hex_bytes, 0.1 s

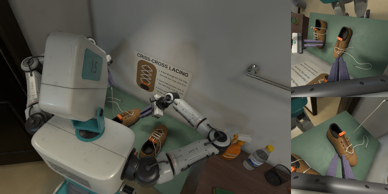R 49 766 646, -56 81 18, -2 -23 97, 15. L -155 623 766, 41 90 -16, -89 43 12, 4. Base. Camera 924, 6 68 73, 100 -9 0

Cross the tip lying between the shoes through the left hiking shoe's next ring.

8047E17F9803875A77E268259098BE74D7F8A36F46800800800
